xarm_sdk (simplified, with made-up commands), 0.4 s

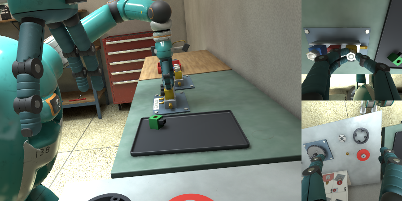R 409 -328 238, 0 0 -100, 0 100 0, 126, tips 0 -75 146, 12 74 147, -12 74 147. L 446 274 87, 0 0 -100, 10 -100 0, 14, tips 0 16 145, 12 -14 145, -12 -16 146. Base. Camera 574 -616 317, -20 93 -30, 98 17 -13
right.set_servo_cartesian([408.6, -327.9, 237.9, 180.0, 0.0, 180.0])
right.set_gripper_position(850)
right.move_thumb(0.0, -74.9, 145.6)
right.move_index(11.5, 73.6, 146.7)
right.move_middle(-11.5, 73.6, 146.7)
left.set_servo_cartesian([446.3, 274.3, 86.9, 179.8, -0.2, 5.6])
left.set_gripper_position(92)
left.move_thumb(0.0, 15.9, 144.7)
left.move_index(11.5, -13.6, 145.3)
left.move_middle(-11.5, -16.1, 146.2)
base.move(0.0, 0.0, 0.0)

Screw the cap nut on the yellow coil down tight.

right.set_servo_cartesian([408.4, -327.7, 238.2, 180.0, 0.0, 180.0])
left.set_servo_cartesian([444.8, 275.9, 86.9, 180.1, -0.1, -46.3])
left.set_gripper_position(1)
left.move_thumb(0.0, -6.9, 133.7)
left.move_index(11.5, -0.9, 140.3)
left.move_middle(-11.5, 2.3, 138.8)
base.move(-0.1, 0.3, 0.0)
